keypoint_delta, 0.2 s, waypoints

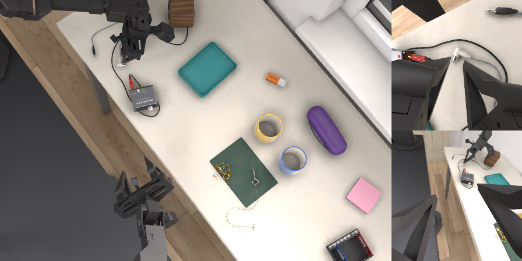R -64 1396 273, -22 52 82, 79 -40 46, 66. L -110 1565 636, -25 91 -34, -12 32 94, 21. Camera 2449, 6 96 26, 100 -6 0

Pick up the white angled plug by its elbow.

R499500500501500500501500500 L504499493501502506490502506
